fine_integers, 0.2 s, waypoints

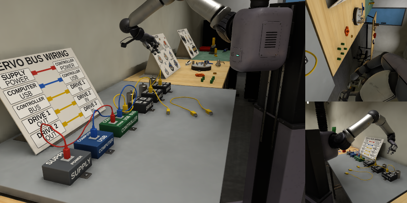R 336 -430 1035, -56 32 -76, -59 -81 9, 13, tips 12 21 104, 13 57 105, 6 36 62, -8 34 56. Base. Camera 598 886 1209, -17 -93 -31, -98 18 0
33577,-43020,103544,-26771,9202,10272,1280,1240,2111,10429,1312,5688,10496,563,3613,6195,-816,3386,5562,0,0,0

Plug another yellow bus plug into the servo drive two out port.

33695,-43113,103461,-26773,9204,10272,1257,1228,2125,10429,1304,5667,10495,559,3614,6176,-818,3386,5551,-540,1017,0
